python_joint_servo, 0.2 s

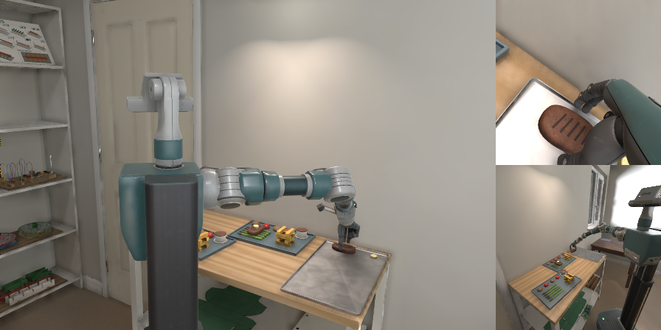R joints 56 92 -92 65 90 -22 28, 380 -737 38, 3 1 -100, 71 -71 1, 67, tips 14 6 125, 23 88 125, 6 88 125, -10 40 66, -21 39 60. Torso joints 750. Base. Camera -922 28 691, 95 -24 -22, -24 -97 3
arm.servo_j([0.976, 1.607, -1.598, 1.132, 1.569, -0.389, 0.482])
arm.gripper.move(0.067)
arm.move_thumb(0.014, 0.006, 0.125)
arm.move_index(0.023, 0.088, 0.125)
arm.move_middle(0.006, 0.088, 0.125)
arm.move_ring(-0.010, 0.040, 0.066)
arm.move_little(-0.021, 0.039, 0.060)
torso.move(0.750)
base.move(0.000, 0.000, 0.000)

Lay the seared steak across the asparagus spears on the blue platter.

arm.servo_j([0.966, 1.596, -1.605, 1.121, 1.577, -0.373, 0.481])
arm.gripper.move(0.068)
arm.move_thumb(0.014, 0.005, 0.125)
arm.move_index(0.023, 0.089, 0.125)
